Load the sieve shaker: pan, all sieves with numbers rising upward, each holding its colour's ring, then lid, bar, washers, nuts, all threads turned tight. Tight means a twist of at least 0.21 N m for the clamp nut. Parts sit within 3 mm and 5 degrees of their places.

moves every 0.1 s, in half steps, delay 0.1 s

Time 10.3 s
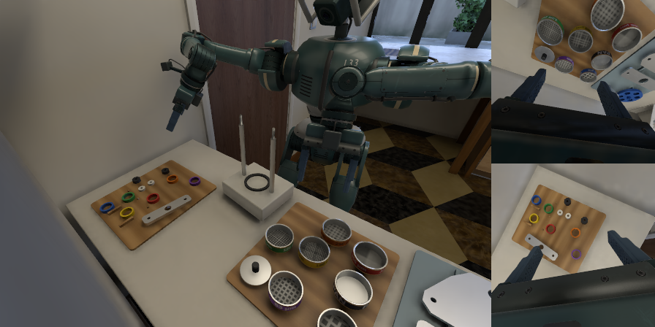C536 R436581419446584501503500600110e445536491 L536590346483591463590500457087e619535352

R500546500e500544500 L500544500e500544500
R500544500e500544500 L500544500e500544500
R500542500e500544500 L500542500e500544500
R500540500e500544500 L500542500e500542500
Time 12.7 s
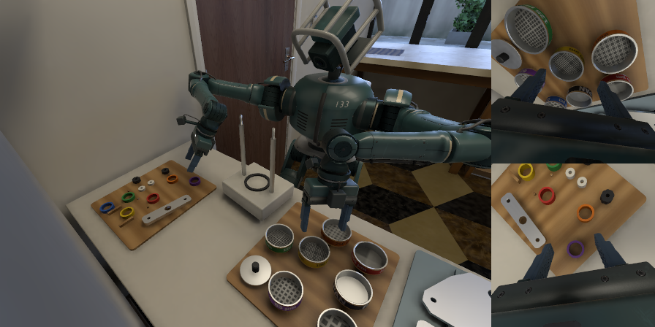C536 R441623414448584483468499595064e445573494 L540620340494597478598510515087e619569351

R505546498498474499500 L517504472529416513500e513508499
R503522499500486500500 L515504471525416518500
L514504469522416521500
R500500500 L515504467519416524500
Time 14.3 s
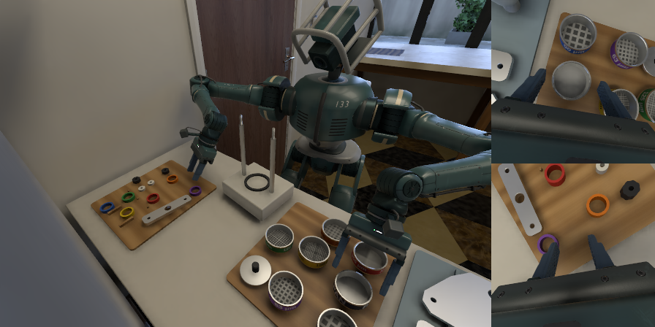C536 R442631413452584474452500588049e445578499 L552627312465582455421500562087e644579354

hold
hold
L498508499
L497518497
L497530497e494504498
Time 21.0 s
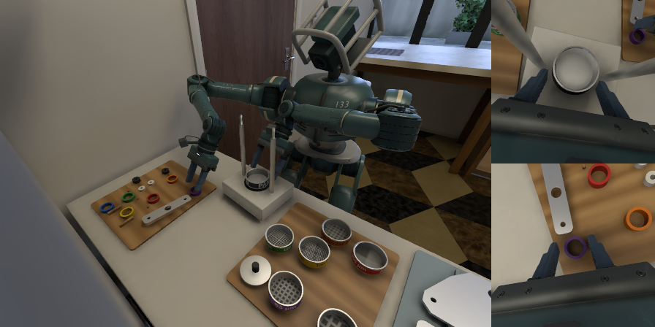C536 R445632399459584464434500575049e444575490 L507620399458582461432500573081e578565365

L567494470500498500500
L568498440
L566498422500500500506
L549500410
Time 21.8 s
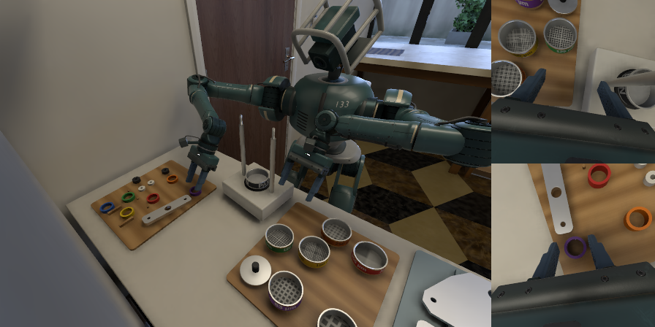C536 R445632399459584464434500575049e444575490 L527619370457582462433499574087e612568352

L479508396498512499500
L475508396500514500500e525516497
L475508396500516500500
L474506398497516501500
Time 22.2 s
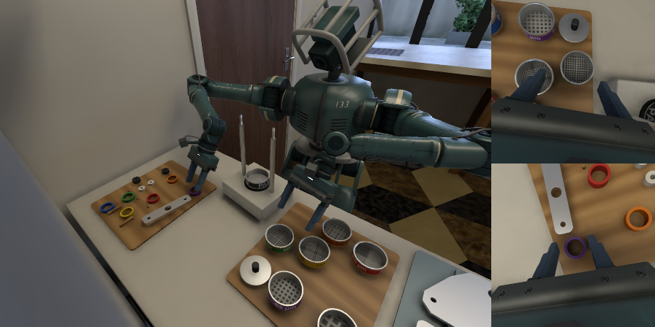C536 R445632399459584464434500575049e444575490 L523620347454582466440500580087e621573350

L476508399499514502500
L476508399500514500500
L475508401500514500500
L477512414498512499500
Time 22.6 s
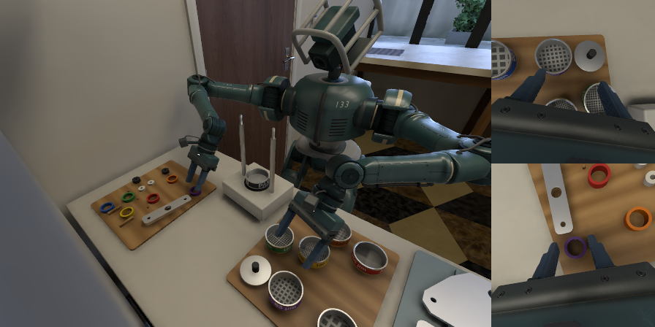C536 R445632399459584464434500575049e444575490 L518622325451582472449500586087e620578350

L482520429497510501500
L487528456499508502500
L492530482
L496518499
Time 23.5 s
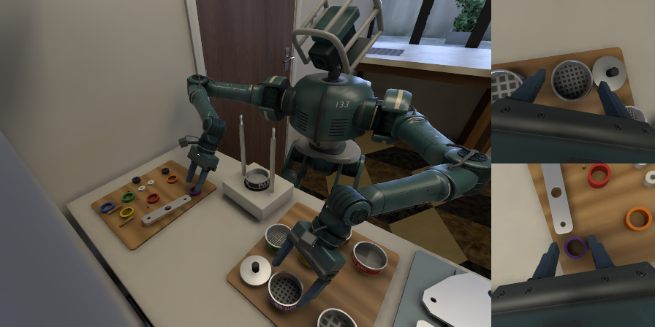C536 R445632399459584464434500575049e444575490 L514629312448582475455500590087e614584349

L497518501
L497530501
L500532500
L500530500
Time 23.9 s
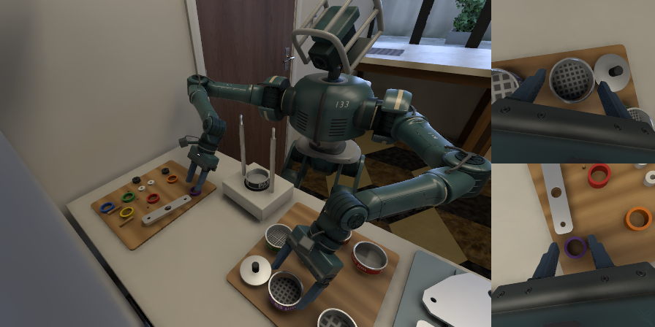C536 R445632399459584464434500575049e444575490 L514633312448582475455500590087e613586349

L500522500
L500512500
hold
hold
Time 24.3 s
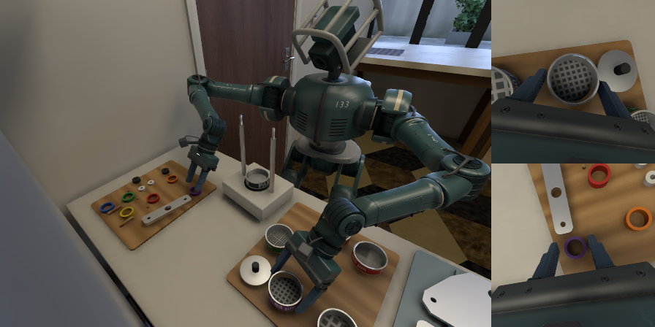C536 R445632399459584464434500575049e444575490 L514637312448582475455500590087e613588349

L500500500500500500482
hold
hold
hold
hold
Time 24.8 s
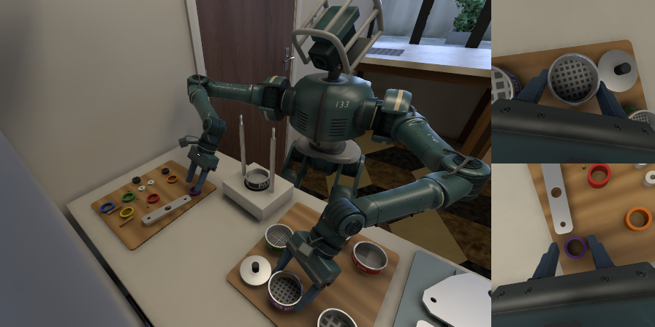C536 R445632399459584464434500575049e444575490 L514637312448582474455500590076e613588349

L500500500500500500492
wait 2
L500482500
L501462503
L505440515501496498500e504462501
L513432535503490497500
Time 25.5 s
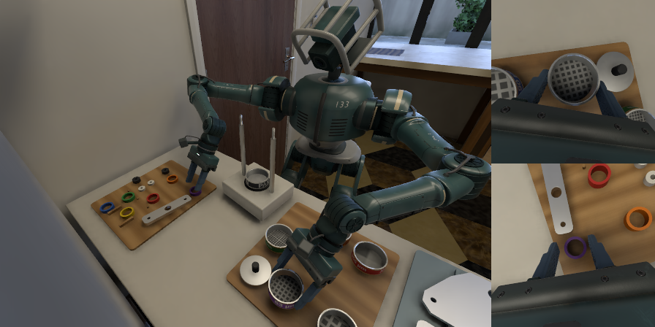C536 R445632399459584464434500575049e444575490 L514634312448582474455500590076e614586349

L522442562503482497500
L531460587504474495500
L536472597507472494500
L536474601507472492500
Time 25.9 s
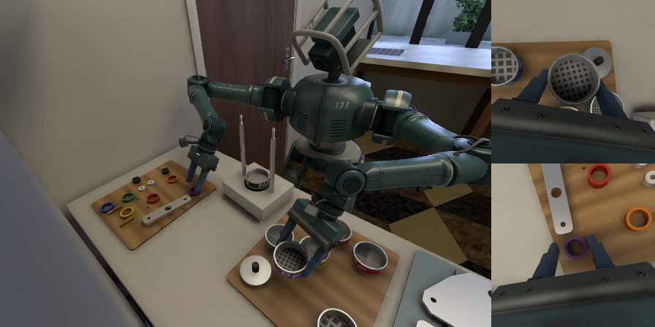C536 R445632399459584464434500575049e444576490 L518622325454584470444499583076e618577350

L536476601507470492500
L536476603507470494500e490458509
L536476603507470494500e483456511
L533476604507472494500e474460512
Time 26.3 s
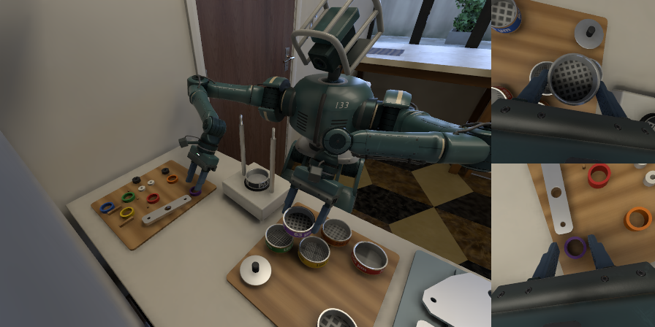C536 R445632399459584464434500575049e444575490 L526616347465587465427499569076e619569351

L523482609507478494500e461464513
L511486611506484496500e449464517
L496492612503490497500e434466522
L482496611e422470526
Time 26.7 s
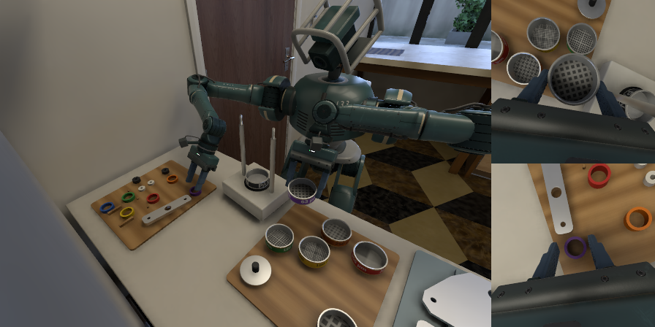C536 R445632399459584464434500575049e444575490 L532612369475589463417499555076e612561354

L466500607500506500500e413476531
L449500601497512503500e409480538
L433502588493520506500e411486543
L421502566491524507500
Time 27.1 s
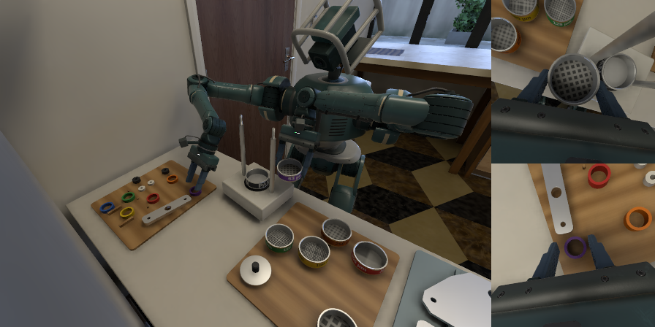C536 R445632399459584464434500575049e444575490 L525611392474589462418500557076e593555361

L415502528490522509500
L417502492489520511500
L435504473492514510500
L457502473495510507500
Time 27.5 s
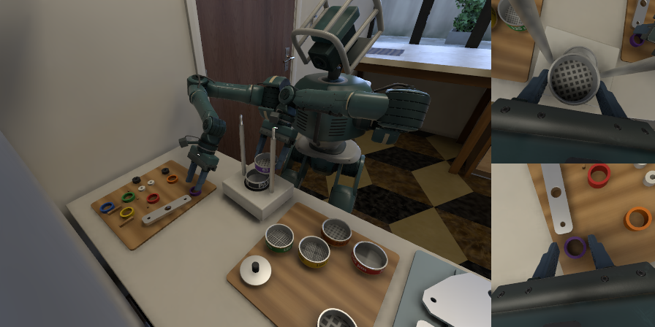C536 R445632399459584464434500575049e444575490 L508612400463584461428500569076e580555368

L479500483
hold
hold
L501500498
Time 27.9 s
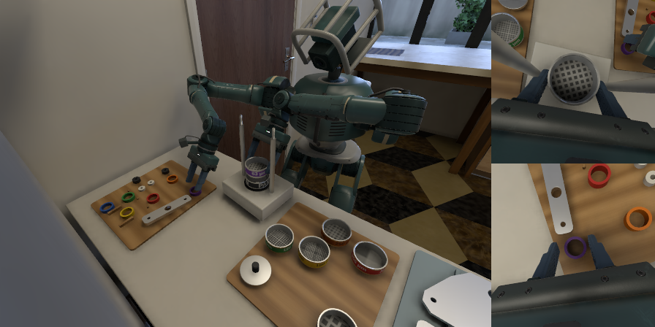C536 R445632399459584464434500575049e444575490 L502612396459582461431500573076e579557368

hold
hold
R500506500 L500508500
R500512500 L500518500
R500520500 L499520502
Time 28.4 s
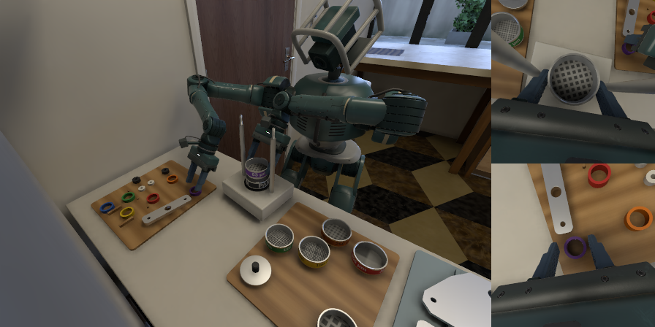C536 R445633399459584464434500575049e444575490 L502614396459582461431500572076e579557367

R500526500 L499518502
R500524500 L500514500
R502516501 L501512498
R500506500 L500506500
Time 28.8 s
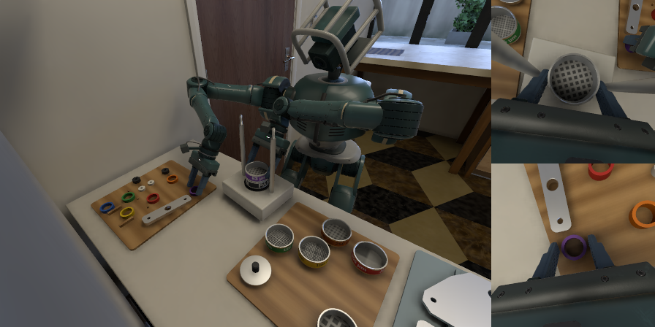C536 R445638399459584464434500575049e444577489 L502617396459582461431500572076e578559367

R500502500
L500502500500500500500
R500500500501500498486 L500502500500500500510
L500502500500500500506
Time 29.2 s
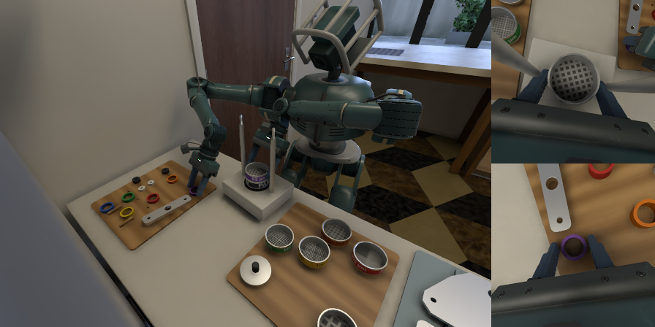C536 R445638399459584464434500575049e443577489 L502618396458582460431500573076e578559367

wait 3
R500500500500500500494
hold
hold
R500484500 L508486507
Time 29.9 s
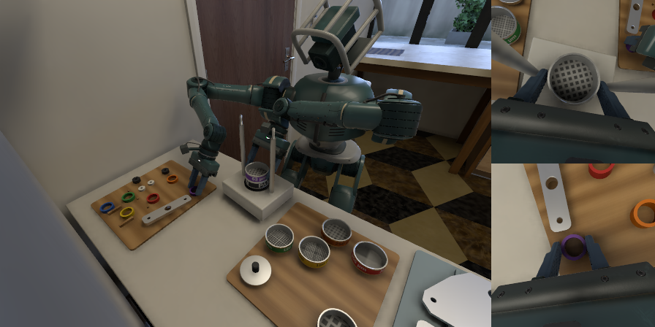C536 R445638399460584464434500575041e443577489 L502618396458582460431500573082e578559367

R503464499 L518474515
R514436490500496500500 L538470523500508500500
R526416478500494500500e506464485 L557478524500516500500
R536406467500492500500e508454473 L568486496500518500500
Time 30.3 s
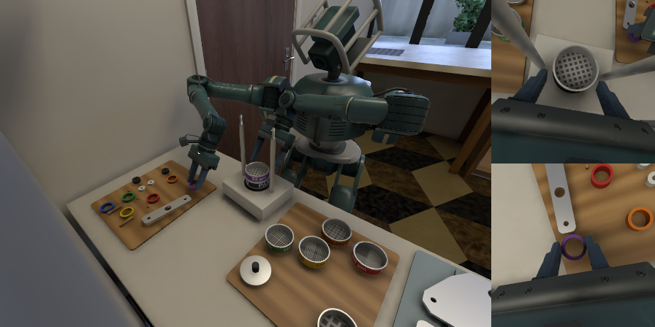C536 R447628398460584463432500574041e444575490 L508613400457582462434500575082e581557367

R541408464500490500500e511454466 L570494462500520500505
R542408462500490500500e512456462 L569500432501520498500
R543408461500490500500e517452461 L562504414501516498500
R543408461500490500500 L548508403500508500500
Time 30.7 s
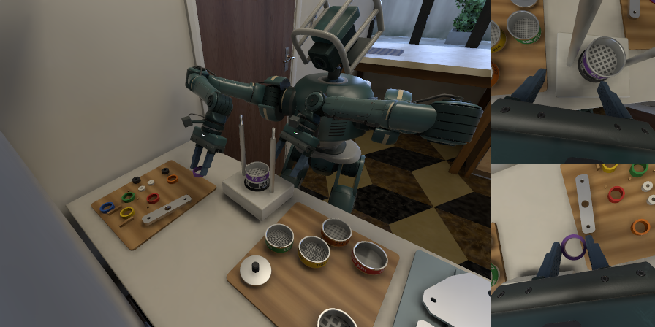C536 R456608390463584461427500569041e446565483 L523612390452582469446500584087e600558358

R545406461499490502500 L531510394e595534480
R544408463500490500500 L518512389500496500500e574528490
R545410466500490500500 L513512387500492500500e558526494
R558422477500496500500 L511514386500490500500
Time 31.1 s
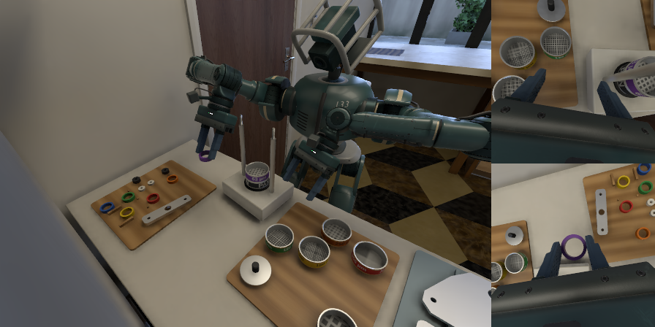C536 R466588382466584458422500563041e451555474 L529614367451582469446499584087e622565352

R573436493498504499500 L512512389498490499500
R589462514498514499500 L512512389498490499500
R594486534500520500500 L512512389500490500500
R593500548500516500500 L513514387500492500500
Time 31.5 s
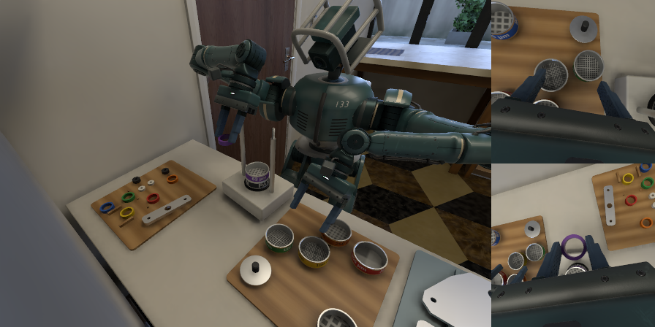C536 R483577383463584459426501567040e458545466 L531617343454582466440500580087e630571352

R582508555500510500500e528468500 L512512389498492499500e507512498
R561528549 L509512390498490499500e501510498
R540552536503502499500 L510512388499490502500e491512496
R519572518 L510514388499492502500
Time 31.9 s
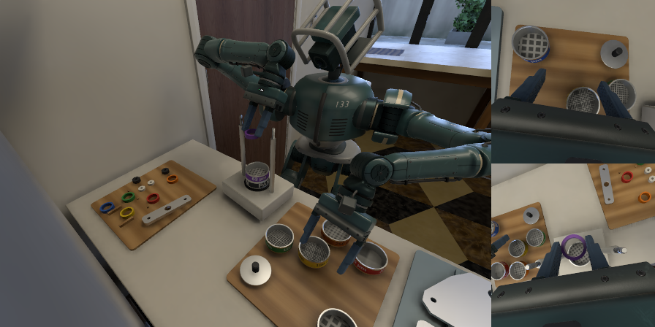C536 R499580393460583461431500572041e464538465 L534620319457582463435500576087e632575351

R504582506 L511514391500492500500
R500584500 L510516401500492500500
R500582500 L506522417498492499500
R502566501 L503528448
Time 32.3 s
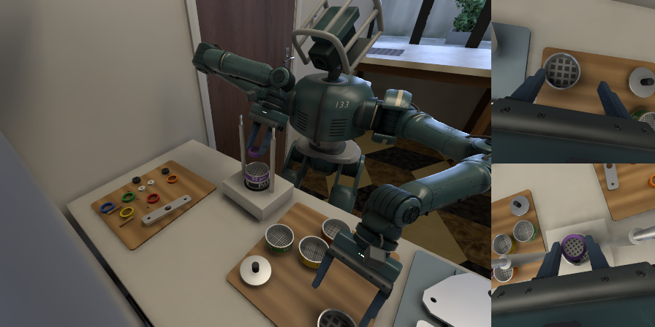C536 R500598395460584462431500572041e462543462 L536624296459582461431500572087e627579350

R500544500e498508489 L500532478
R500522500 L500520496
hold
hold
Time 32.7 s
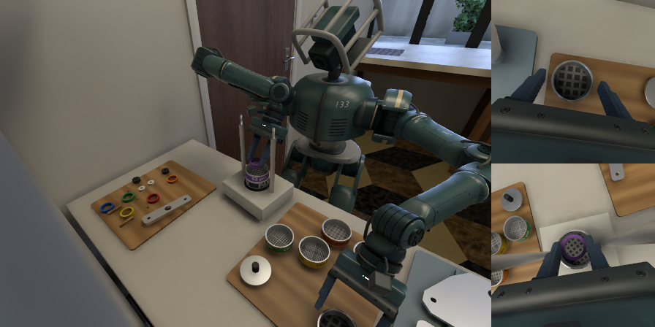C536 R500606395461584462431500572040e461545459 L536629291459582460430500572087e624582349

hold
R501514503 L497508501
R505530504 L497518501
R506538502 L497530501
R504536501 L499534502
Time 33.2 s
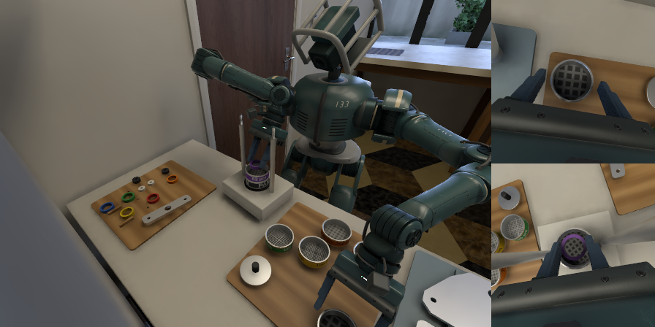C536 R500609395461584462431500572041e461546457 L536631291459582460430500571087e624582349

R500530500 L499530502
R499524502 L500520500
R500514500 L500512500
R500504500
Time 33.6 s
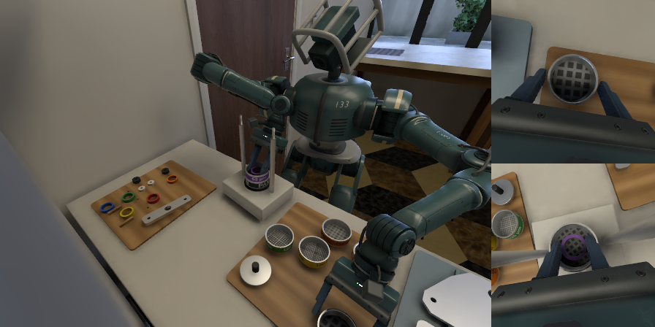C536 R501616395461584462431500572040e461549454 L536637292459582460430500571087e624585349

hold
R500500500500502500510 L500500500500500500482
hold
R500500500500500500500
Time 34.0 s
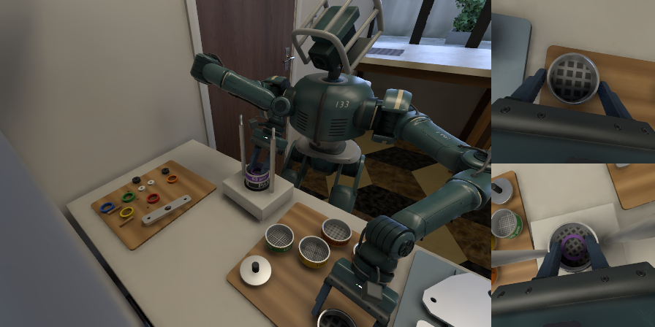C536 R501616395460584462431500573040e461549454 L536637292459582460430500571085e624585349

R500500500500500500497
hold
L500500500502500501492
hold
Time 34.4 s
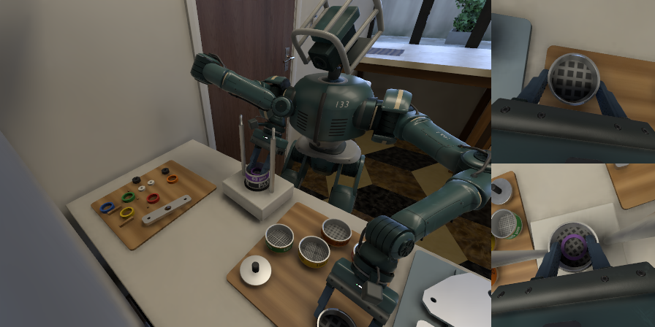C536 R501616395460584463431500573042e461549454 L536637292459582460430500571076e624585349

hold
hold
hold
R500486500 L500482500
R499470502 L500460500
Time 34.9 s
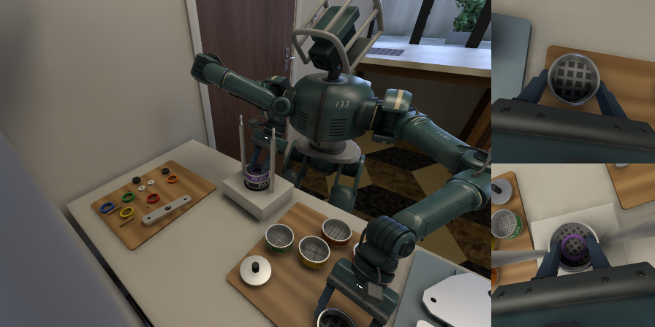C536 R501616395460584463431500573042e461549454 L536637292459582460430500571076e624585349

R505464508501502498500 L499428502
R511466515501506496500 L500408511
R521476534505516493500e515476506 L497406535e512452507
R526490550508526490500e518474503 L495420564e520454510
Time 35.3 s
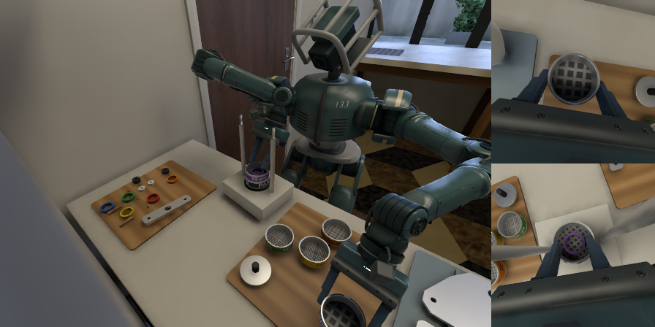C536 R502609398461585465434501575042e461546456 L536621293459582460430500571076e625580350

R510496559508530490500 L493448587e524466509
R484498560505534491500 L492474602500500500500e527478508
R462500561505536491500 L491488610e519480507
R450500560505534493507 L492490610
